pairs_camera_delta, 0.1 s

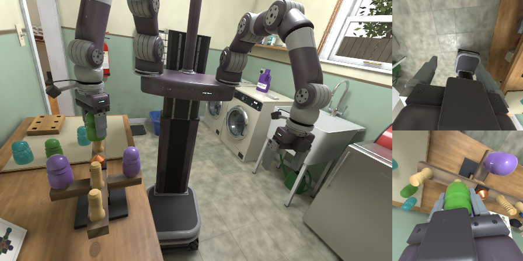R -319 -4 574, -15 88 45, 82 36 -44, 55. L 266 108 568, -15 88 45, -98 -6 -21, 94. Base. Camera 1351, 15 -88 -45

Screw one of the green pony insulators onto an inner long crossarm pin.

R: position x=-2 y=+12 z=+7 rotation rx=-0.1 ry=+0.0 rz=+0.0 grip=-10 | L: position x=+0 y=+0 z=+0 | base forward=+0 left=+0 turn_left=+0.0
